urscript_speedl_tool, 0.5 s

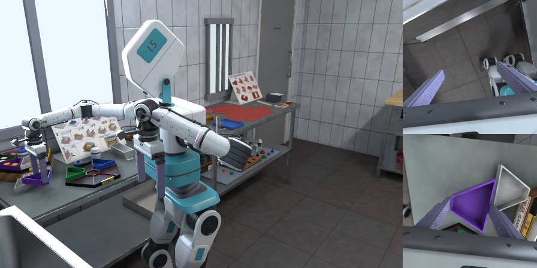R -754 689 1411, 0 100 0, -73 0 69, 90. L -170 521 996, 0 100 0, -58 0 82, 128. Base. Camera 1626, 0 32 95, 100 0 0

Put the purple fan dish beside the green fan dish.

speedl(in_tool([-0.049, -0.017, -0.047, 0.00, 0.00, -0.58]), a=5) # right
rq_move(81) # right
speedl(in_tool([0.000, 0.000, 0.000, 0.00, 0.00, 0.00]), a=5) # left
rq_move(0) # left
set_base([0.000, 0.000, 0.000])
